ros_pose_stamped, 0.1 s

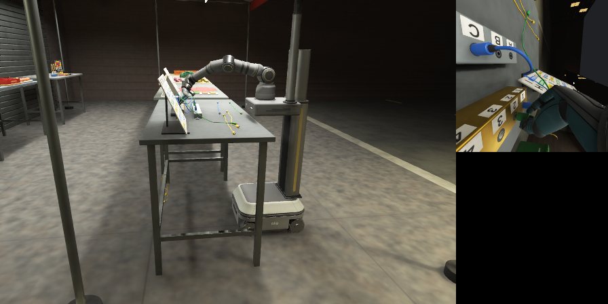R 635 -19 908, 61 23 -76, -24 97 10, 7, tips 13 26 105, 14 54 106, 6 38 53. Base. Camera 621 1943 1203, -15 -94 -31, -99 15 2
pose: {position: {x: 0.6350, y: -0.0195, z: 0.9075}, orientation: {x: -0.098, y: 0.932, z: 0.087, w: 0.338}}
gripper: {position: 0.0066}
thumb: {thumb_x: 0.0129, thumb_y: 0.0263, thumb_z: 0.1045}
index: {index_x: 0.0137, index_y: 0.0535, index_z: 0.1058}
middle: {middle_x: 0.0058, middle_y: 0.0376, middle_z: 0.0529}
base: {forward: 0.0000, left: 0.0000, turn_left: 0.000}

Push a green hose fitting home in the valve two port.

pose: {position: {x: 0.6363, y: -0.0187, z: 0.9159}, orientation: {x: -0.092, y: 0.942, z: 0.110, w: 0.304}}
gripper: {position: 0.0068}
thumb: {thumb_x: 0.0132, thumb_y: 0.0269, thumb_z: 0.1045}
index: {index_x: 0.0138, index_y: 0.0532, index_z: 0.1057}
middle: {middle_x: 0.0058, middle_y: 0.0371, middle_z: 0.0569}
base: {forward: 0.0000, left: 0.0001, turn_left: 0.000}
